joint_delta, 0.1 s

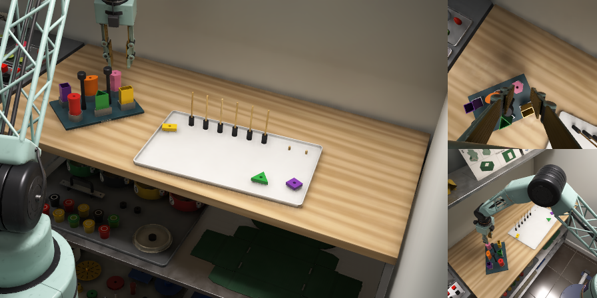R joints -17 44 87 2 38 -7, 919 279 1006, 17 7 -98, 38 -92 0, 47. Torso joints 151. Base. Camera -692 -731 1987, 76 29 -57, 40 -91 7

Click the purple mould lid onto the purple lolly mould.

R528476518508509460500 B500500500
